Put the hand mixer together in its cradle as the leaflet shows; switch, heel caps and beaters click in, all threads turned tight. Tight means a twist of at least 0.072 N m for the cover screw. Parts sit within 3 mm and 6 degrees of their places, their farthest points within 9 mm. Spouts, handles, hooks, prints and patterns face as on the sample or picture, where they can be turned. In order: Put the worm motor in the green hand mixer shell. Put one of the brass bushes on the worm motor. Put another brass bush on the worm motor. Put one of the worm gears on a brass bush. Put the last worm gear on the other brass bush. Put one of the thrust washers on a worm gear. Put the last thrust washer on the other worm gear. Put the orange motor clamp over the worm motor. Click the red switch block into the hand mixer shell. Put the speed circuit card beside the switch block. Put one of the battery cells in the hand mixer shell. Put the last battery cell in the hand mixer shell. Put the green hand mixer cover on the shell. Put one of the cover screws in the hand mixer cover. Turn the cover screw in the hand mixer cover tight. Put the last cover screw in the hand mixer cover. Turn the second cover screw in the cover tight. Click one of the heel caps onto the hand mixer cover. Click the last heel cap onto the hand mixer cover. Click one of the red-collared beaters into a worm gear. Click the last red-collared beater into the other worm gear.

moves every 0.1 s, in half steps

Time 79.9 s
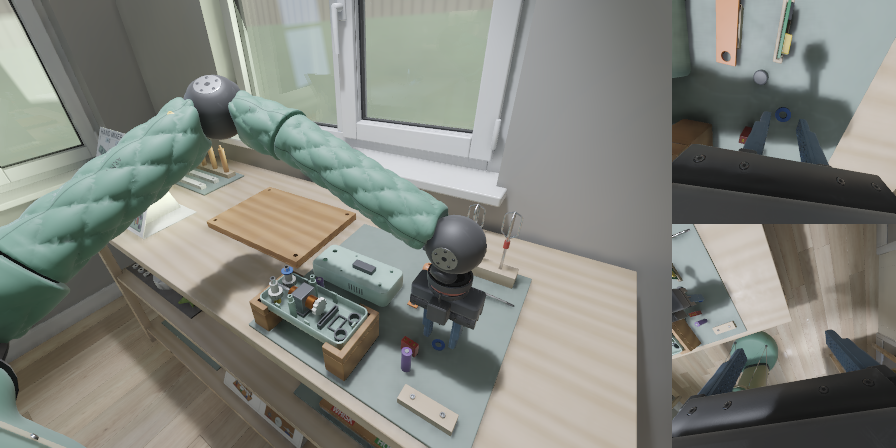C532 R580562284500600500575500434110e550517161 L542631351500600500581500441037e439533412

hold
hold
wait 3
L496496500
hold
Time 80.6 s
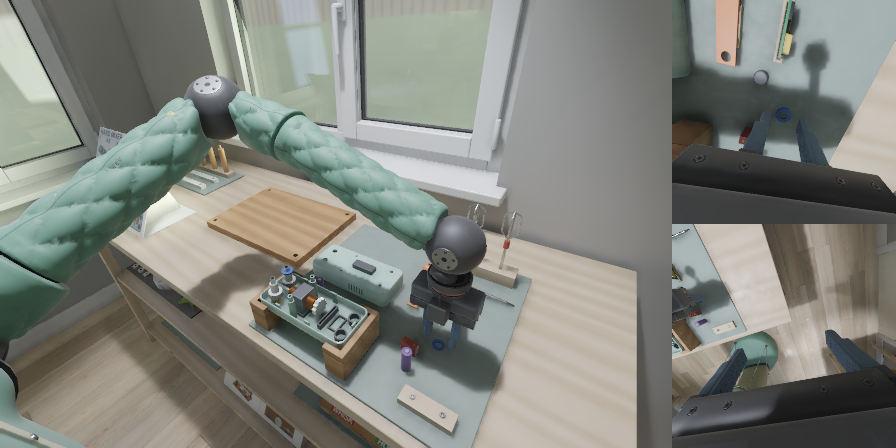C532 R580562284500600500575500434110e550517161 L542631351500600500581500441037e439533412

hold
hold
L497508501
L496518503
L496522503
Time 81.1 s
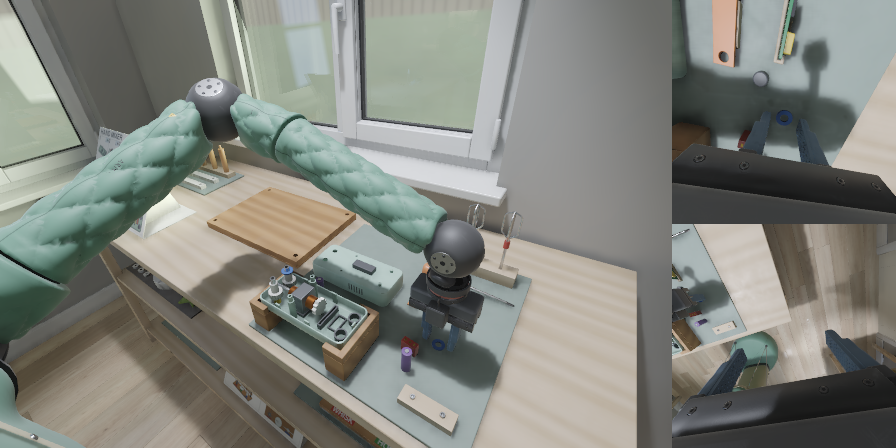C532 R580562284500600500575500434110e550517161 L541634351500600500581500441037e439535412

L496518503
hold
L498500499498500499500
hold
